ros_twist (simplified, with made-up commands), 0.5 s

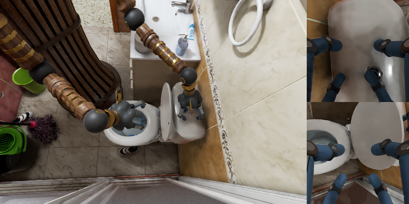R 641 -91 889, 14 59 -80, 98 -20 2, 75, tips 0 -48 178, 48 0 179, 0 47 179, -48 0 179. L 865 148 776, 44 -8 -90, -18 -98 -1, 88, tips 0 54 179, 53 0 179, 0 -53 179, -34 0 172. Camera 802 -290 1666, -15 36 -92, 79 61 10

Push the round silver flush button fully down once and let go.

right_twist: {linear: {x: 0.048, y: 0.034, z: -0.002}, angular: {x: 0.00, y: 0.00, z: 0.00}}
right_gripper: {position: 0.076}
right_thumb: {thumb_x: 0.000, thumb_y: 0.000, thumb_z: 0.000}
right_index: {index_x: 0.000, index_y: 0.000, index_z: 0.000}
right_middle: {middle_x: 0.000, middle_y: 0.000, middle_z: 0.000}
right_ring: {ring_x: 0.000, ring_y: 0.000, ring_z: 0.000}
left_twist: {linear: {x: -0.001, y: 0.004, z: 0.037}, angular: {x: 0.00, y: 0.00, z: 0.00}}
left_gripper: {position: 0.088}
left_thumb: {thumb_x: 0.000, thumb_y: 0.000, thumb_z: 0.000}
left_index: {index_x: 0.000, index_y: 0.000, index_z: 0.000}
left_middle: {middle_x: 0.000, middle_y: 0.000, middle_z: 0.000}
left_ring: {ring_x: -0.027, ring_y: 0.000, ring_z: -0.006}
